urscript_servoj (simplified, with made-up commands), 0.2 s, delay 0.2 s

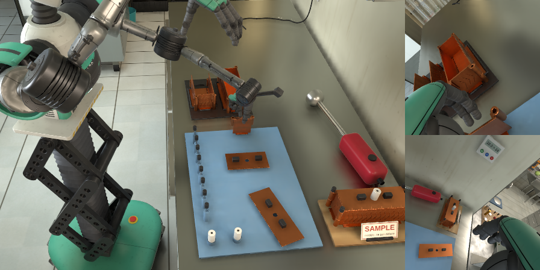R joints 123 34 -73 83 -96 103 -132, 480 -130 578, 0 0 -100, 100 0 0, 96, tips 15 -12 123, 21 106 124, 4 106 125, -13 107 122, -28 104 102. L joints 69 8 -71 44 38 -111 135, 565 184 88, 1 0 -100, 26 -97 0, 20, tips 15 -29 125, 24 -65 125, 7 -63 126, -10 -40 66, -22 -39 60. Torso joints 385. Base. Camera 596 -900 990, -12 72 -68, 98 18 1
right: servoj([2.1436, 0.5990, -1.2793, 1.4523, -1.6735, 1.8017, -2.3099])
right: rq_move(0)
right: set_thumb([0.015, -0.012, 0.123])
right: set_index([0.021, 0.106, 0.124])
right: set_middle([0.004, 0.106, 0.125])
right: set_ring([-0.013, 0.107, 0.122])
right: set_little([-0.028, 0.104, 0.102])
left: servoj([1.1976, 0.1429, -1.2334, 0.7658, 0.6597, -1.9455, 2.3484])
left: rq_move(203)
left: set_thumb([0.015, -0.029, 0.125])
left: set_index([0.024, -0.065, 0.125])
left: set_middle([0.007, -0.063, 0.126])
left: set_ring([-0.010, -0.040, 0.066])
left: set_little([-0.022, -0.039, 0.060])
set_torso([0.385])
set_base([0.000, 0.000, 0.0000])

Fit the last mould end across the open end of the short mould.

left: servoj([1.1768, 0.1192, -1.2384, 0.7112, 0.6455, -1.8986, 2.3448])
left: rq_move(244)
left: set_thumb([0.015, -0.037, 0.125])
left: set_index([0.024, -0.057, 0.125])
left: set_middle([0.007, -0.053, 0.126])
left: set_little([-0.021, -0.039, 0.060])
set_base([0.000, 0.000, 0.0002])
